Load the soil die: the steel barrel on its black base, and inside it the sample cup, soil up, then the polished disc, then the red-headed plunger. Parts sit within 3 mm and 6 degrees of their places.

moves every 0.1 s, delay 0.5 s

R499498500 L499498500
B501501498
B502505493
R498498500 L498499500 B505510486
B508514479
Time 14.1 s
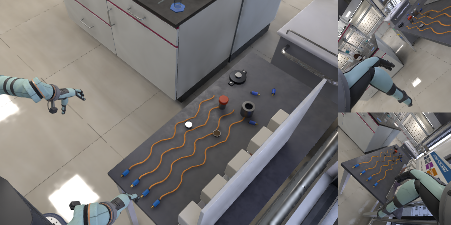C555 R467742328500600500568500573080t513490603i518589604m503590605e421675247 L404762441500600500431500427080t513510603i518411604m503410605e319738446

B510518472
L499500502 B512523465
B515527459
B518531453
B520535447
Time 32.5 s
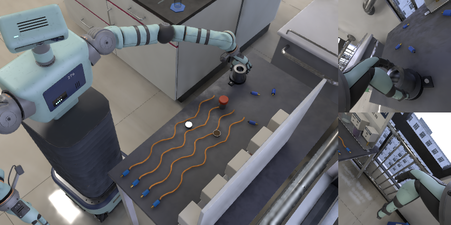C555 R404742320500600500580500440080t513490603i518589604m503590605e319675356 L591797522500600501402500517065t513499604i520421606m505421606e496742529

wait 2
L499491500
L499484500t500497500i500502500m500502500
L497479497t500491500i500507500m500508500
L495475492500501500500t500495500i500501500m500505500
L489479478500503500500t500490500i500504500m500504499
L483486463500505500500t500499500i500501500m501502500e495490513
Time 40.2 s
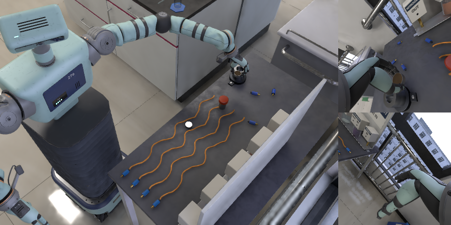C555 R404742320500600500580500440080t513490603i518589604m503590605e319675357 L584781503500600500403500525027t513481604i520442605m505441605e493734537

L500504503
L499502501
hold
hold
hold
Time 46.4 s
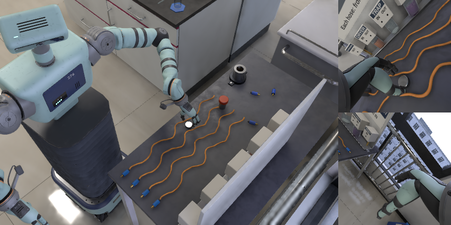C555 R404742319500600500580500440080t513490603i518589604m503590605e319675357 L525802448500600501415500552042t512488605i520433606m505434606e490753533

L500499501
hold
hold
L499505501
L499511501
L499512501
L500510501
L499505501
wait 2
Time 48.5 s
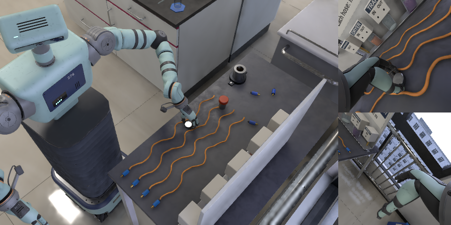C555 R404742319500600500580500440080t513490603i518589604m503590605e319675357 L525808448500600501415500552029t512482605i520441606m505441606e488756532

L500491501t501486497
L501483502499499500500
L506474507500498500500
L512466515500496500500
L519466523500495500500
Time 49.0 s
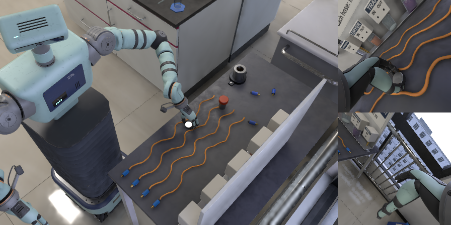C555 R404742319500600500580500440080t513490603i518589604m503590605e319675357 L525808448500600501415500552027t513480604i520440605m506441605e488756532

L526471530500495500500
L530476534500495500500
L532480536500495500500
L533484537500495500500
L533486536500495500500
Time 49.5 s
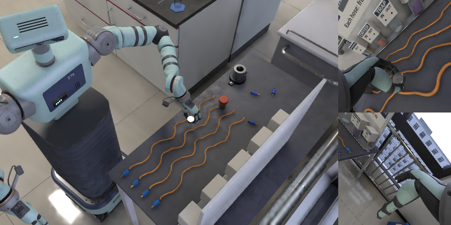C555 R404742319500600500580500440080t513490603i518589604m503590605e319675357 L528798451500600500413500549027t513481605i520440605m506441605e490748535

L533488537500495499500
L533491538501495499500
L534492538501495499500
L534494538500495500500
L533495538500495500500
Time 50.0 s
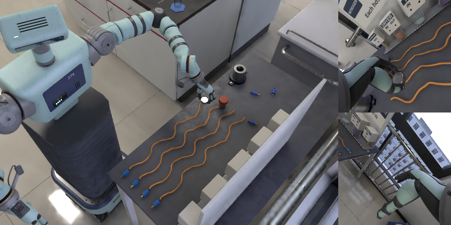C555 R404742319500600500580500440080t513490603i518589604m503590605e319675357 L545786470500600500409500540027t513481605i520441605m506441605e488732544

L533496538501495499500
L534498538501494499500
L533499537500494499500
L531501535500495499500
L529503532501496499500
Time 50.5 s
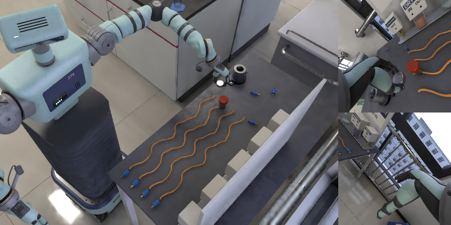C555 R404742319500600500580500440080t513490603i518589604m503590605e319675357 L564782491500600500405500532027t513481605i520441605m506441605e487726546

L523505525501496500500
L516506518501497500500
L510506511
L504506505501499499500
L500503501
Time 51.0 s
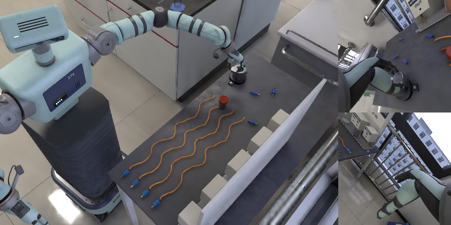C555 R404742320500600500580500440080t513490603i518589604m503590605e319675357 L583782512500600499402500522027t513481605i520441605m506441605e491732541

L499501500
hold
hold
hold
hold
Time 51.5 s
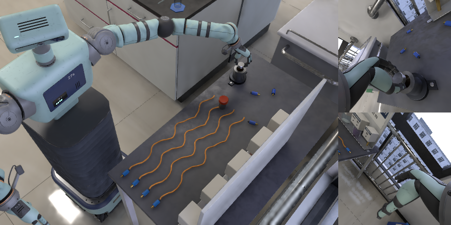C555 R404742319500600500580500440080t513490603i518589604m503590605e319675357 L591786522500600500402500518027t513481605i520441605m506441605e496737532

hold
L498498499
hold
L498497500
L498497500
hold
L498499500
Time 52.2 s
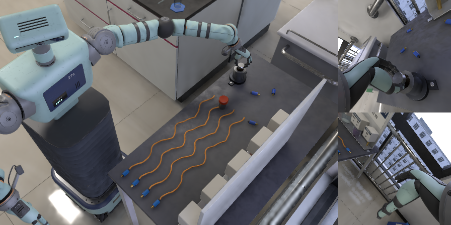C555 R404742320500600500580500440080t513490603i518589604m503590605e319675357 L592787522500600500402500517027t513481605i520441605m506441605e496737532

L499502500
L499506500
L499507500
L499505500t500486497i499507499
hold
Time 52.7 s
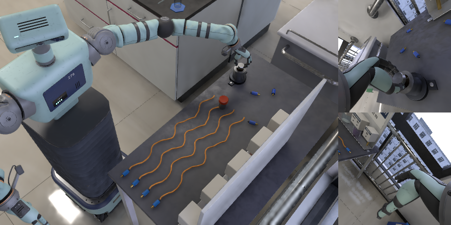C555 R404742320500600500580500440080t513490603i518589604m503590605e319675357 L591787522500600501402500517027t513481605i520441605m506441605e496737532

hold
hold
L498498500t500493499i500504499m500504499
Lt501500500i500499500m500501500
L499498500t500501500m500499500
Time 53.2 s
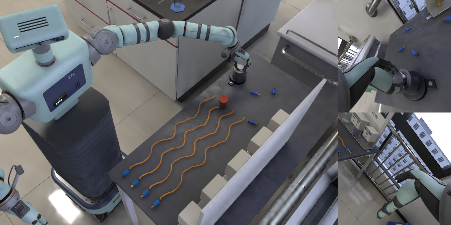C555 R404742320500600500580500440080t513490603i518589604m503590605e319675357 L592790522500600500402500517027t513481605i520440605m506441605e496739531

Lt500501500i500498500m500498500
Lt500502500i500498500m500497500
Lt500503500i500497500m500496500
Lt500504500i500496500m500495500
hold
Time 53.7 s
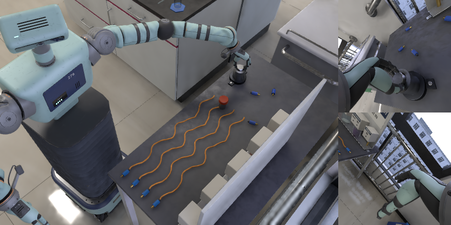C555 R404742320500600500580500440080t513490603i518589604m503590605e319675357 L591790522500600501402500517028t512482605i521440605m506441606e496739531

hold
Lt501501500
hold
hold
hold
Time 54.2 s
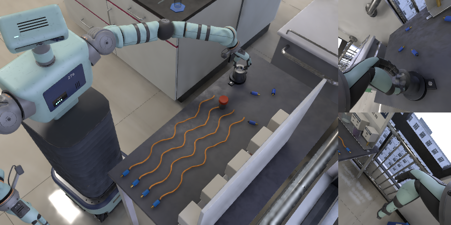C555 R404742319500600500580500440080t513490603i518589604m503590605e319675357 L592790522500600500402500517035t512485605i520437606m506437606e496739531

hold
L497492498t500505500i500495500m500496500
L495485493500501500500t500507500i500493500m500493500
L488483480500503500500
L481484467500504500500
L476488459500505500500
L473492454499505500500
L473496453499505501500
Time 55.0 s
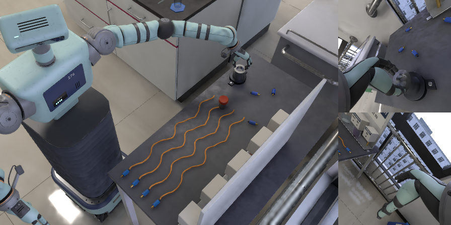C555 R404742319500600500580500440080t513490603i518589604m503590605e319675357 L591789521500600501401500517041t513488605i520434606m506433606e496738532

L473498453499505501500
L474501455499505500500
L476504458500505500500
L480506465500504501500
L485507474499503500500
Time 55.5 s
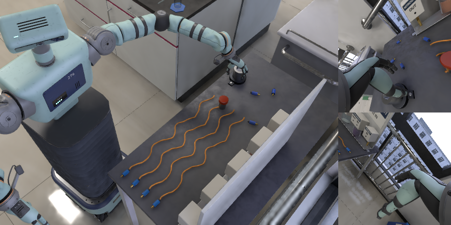C555 R404742320500600500580500440080t513490603i518589604m503590605e319675357 L582783503501600501403501524053t513494605i521428606m506427606e492734539

L490508485499503500500
L495507493
L498505497
L499502500
L499500501
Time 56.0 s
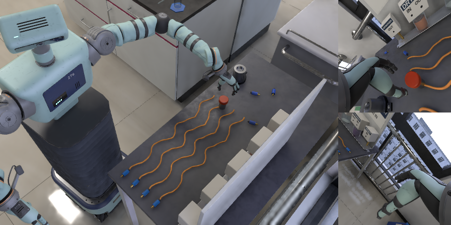C555 R404742319500600500580500440080t513490603i518589604m503590605e319675357 L568786478500600501406500533053t513494605i521428606m506427606e493736537

hold
hold
hold
hold
L500498501
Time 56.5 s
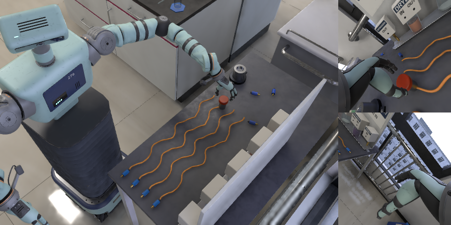C555 R404742319500600500580500440080t513490603i518589604m503590605e319675357 L567789475500600500406500535053t513494605i521428606m506427606e493739536

hold
L499499501
L499499501
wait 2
L499502500
L499507501
L498510501
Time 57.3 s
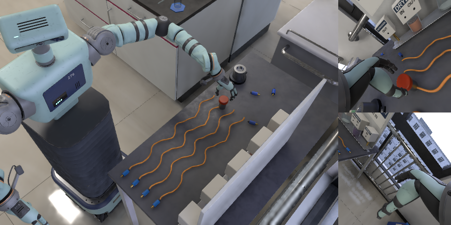C555 R404742319500600500580500440080t513490603i518589604m503590605e319675357 L567789475500600500406500535053t513494605i521428606m506427606e493739536

L498511500
L499509500
L499506501
L499503500
L499500500
hold
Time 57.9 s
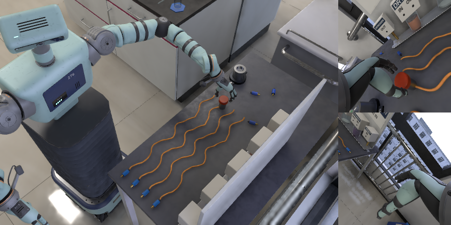C555 R404742319500600500580500440080t513490603i518589604m503590605e319675357 L567792475500600500406500535053t513494605i521428606m506427606e493740536

Lt500498500i499502500m500503500
Lt500492500i499508500m500509500
Lt500489500i500511500m500512500
Lt500489500i500511500m500513500
Lt500499499i500500499m500501499
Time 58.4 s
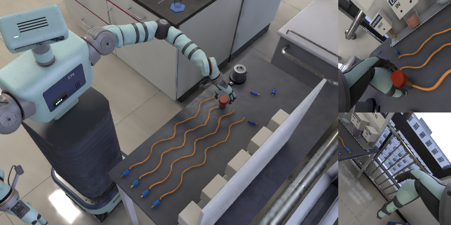C555 R404742319500600500580500440080t513490603i518589604m503590605e319675357 L567796475500600500406500535053t513494605i521428606m506427606e492742535

Lt501486497i499505498m499506497
Lt502471492i498511497m499512495
Lt503462487i498518496m499518493
Lt503464488
Lt503463487i498520496m500520493
hold
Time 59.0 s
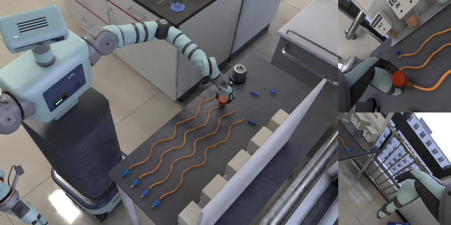C555 R404742319500600500580500440080t513490603i518589604m503590605e319675357 L567796475500600500406500535039t513488605i520436606m506436607e492742535

hold
hold
L499491500
L500483502500499500500
L505474511500498500500
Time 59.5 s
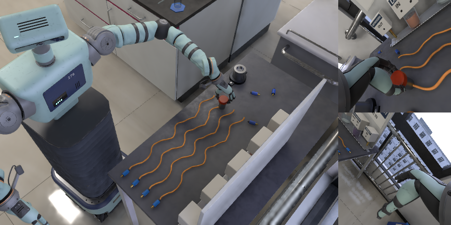C555 R404742319500600500580500440080t513490603i518589604m503590605e319675357 L567796475500600500406500535037t513486604i520436605m505436605e492742535

L510467521500497500500
L515467530500496500500
L519470536500496500500
L520471539500496499500
L520471539500495499500
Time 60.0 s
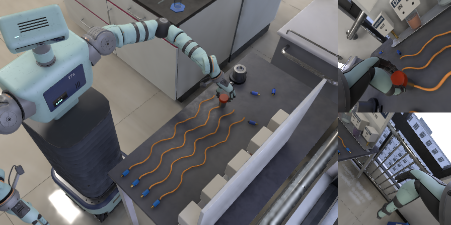C555 R404742319500600500580500440080t513490603i518589604m503590605e319675357 L567792476500600500406500534037t512486605i520437605m505436605e493741536

L521473539500495500500
L521476540500496500500
L520485540501496499500
L519494537501496499500
L516500531501497500500
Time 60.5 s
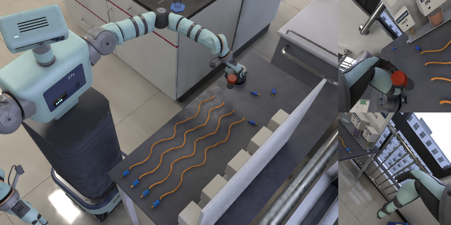C555 R404742320500600500580500440080t513490603i518589604m503590605e319675357 L576778493500600500404500528037t512486605i520437605m505437605e492731540

L511504522501498500500
L506506512501498499500
L501505505
L499502501
L498500500
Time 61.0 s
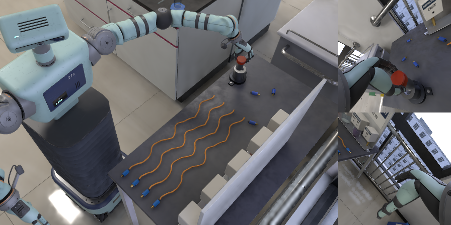C555 R404742320500600500580500440080t513490603i518589604m503590605e319675357 L589770517500600500402500520037t512486605i520437605m505437605e494729537

hold
hold
hold
hold
Lt505462486i498519495m500519494
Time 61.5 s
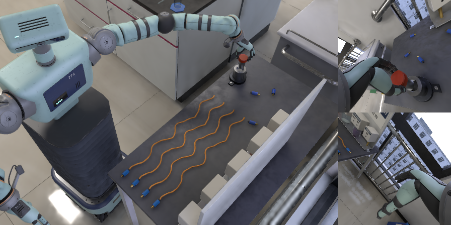C555 R404742320500600500580500440080t513490603i518589604m503590605e319675357 L592774522500600500402500518037t512486605i520437605m505437605e496731533

L497495499
hold
hold
hold
L498500499
L498504499
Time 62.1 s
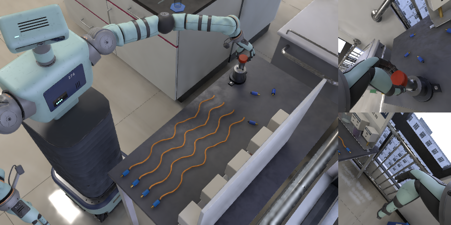C555 R404742320500600500580500440080t513490603i518589604m503590605e319675357 L592775522500600501402500518037t512486605i520437605m505437605e496732533

L498505500
L498504500
L498504500
L498504500
L498503500
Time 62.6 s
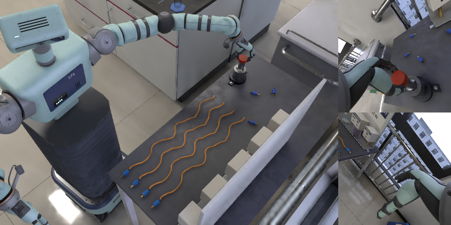C555 R404742320500600500580500440080t513490603i518589604m503590605e319675357 L592775521500600501402500518037t513486605i521437605m506437606e496732534

L498502499
L498500499
L498497500
hold
hold
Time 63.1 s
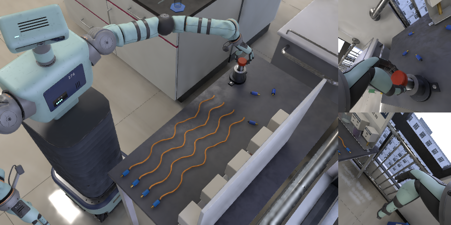C555 R404742320500600500580500440080t513490603i518589604m503590605e319675357 L592779522500600501402500518037t513486605i521437605m506437606e496734533

L499498500t502470491i497515496m499514495
Lt501490499i499505499m500505499
Lt500501500i500499500m500499500
L498497500t500501500i501499500
Lt500501500i500498500m500498500
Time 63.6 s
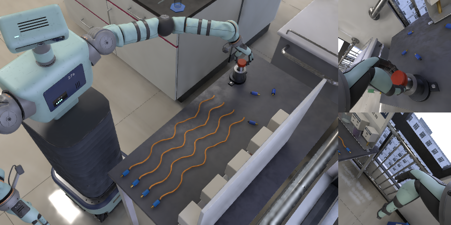C555 R404742320500600500580500440080t513490603i518589604m503590605e319675357 L592782521500600501402500518037t513486605i521437605m506436606e496735533

Lt500501500i500498500m500498500
Lt500505500i500495500m500495500
Lt500506500i500493500m500493500
Lt500503500i499496500m500496500
hold
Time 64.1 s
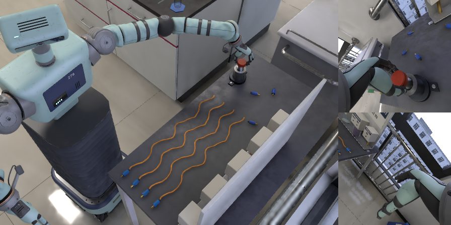C555 R404742319500600500580500440080t513490603i518589604m503590605e319675357 L592782521500600501402500518041t513489605i521435606m506435606e496735532

L499497500t500503500i499497500m500497500
L499491500t500508500i500491500m500491500
L498483500
L496471500m500494499
L492461501
L483458504
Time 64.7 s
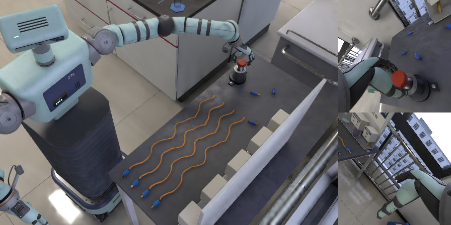C555 R404742319500600500580500440080t513490603i518589604m503590605e319675357 L592781521500600501402500518052t513494605i520429606m506428606e496735533

L475461505e480467528
L473468505e480467526
L474476505e482470519
L481484503e485474512
L488490501
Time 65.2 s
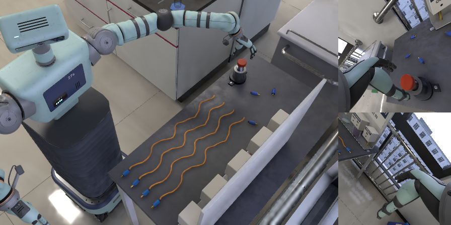C555 R404742319500600500580500440080t513490603i518589604m503590605e319675357 L590768522500600501402500517069t513502605i520420606m506419605e495729536

L494494500
hold
hold
hold
L498498501
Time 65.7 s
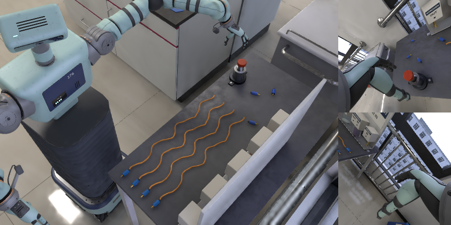C555 R404742320500600500580500440080t513490603i518589604m503590605e319675356 L578754524501600501402501518070t513502605i520420606m506419605e485712548

hold
hold
hold
hold
hold
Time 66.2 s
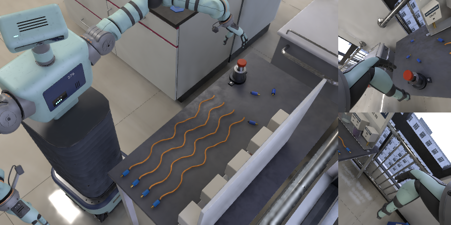C555 R404742320500600500580500440080t513490603i518589604m503590605e319675356 L577754524500600501402500518070t513502605i520420606m506419605e483710548

hold
hold
hold
hold
hold
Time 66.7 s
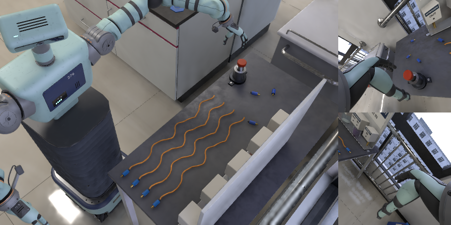C555 R404742319500600500580500440080t513490603i518589604m503590605e319675356 L577754524500600501402500518070t513502605i520420606m506419605e483709548

hold
hold
hold
hold
hold
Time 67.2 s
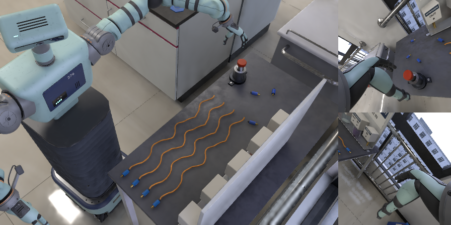C555 R404742320500600500580500440080t513490603i518589604m503590605e319675356 L577754524500600501402500518070t513502605i520420606m506419605e483709548

done
